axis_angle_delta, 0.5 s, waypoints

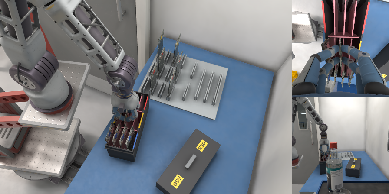R 627 -65 149, -3 -1 -100, 100 -4 -3, 1, tips 18 -9 146, 18 9 146, -18 9 146, -18 -8 147. Base. Camera 763 -469 916, -8 54 -84, 99 14 0

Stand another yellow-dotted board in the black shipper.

position: 0.0 0.0 0.6; rotation: -0.14 0.99 0.01 0.5; gripper: 0.8; thumb: 0.0 -0.3 0.0; index: 0.0 0.3 0.0; middle: 0.0 0.3 0.0; ring: 0.0 -0.3 0.0
